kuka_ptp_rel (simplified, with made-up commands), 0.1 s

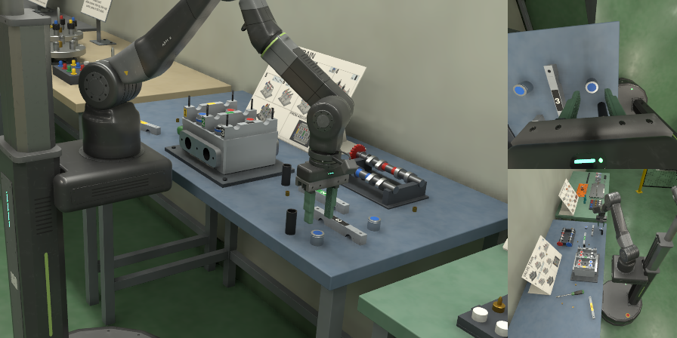R joints 60 55 71 0 53 31, 294 -542 70, 0 0 -100, -100 3 0, 46. Torso joints 545. Base. Camera -646 -1530 695, 57 74 -36, 81 -59 5

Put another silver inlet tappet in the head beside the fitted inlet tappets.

PTP_REL {A1 -0.02, A2 0.88, A3 0.03, A4 0.00, A5 -0.89, A6 -0.23}
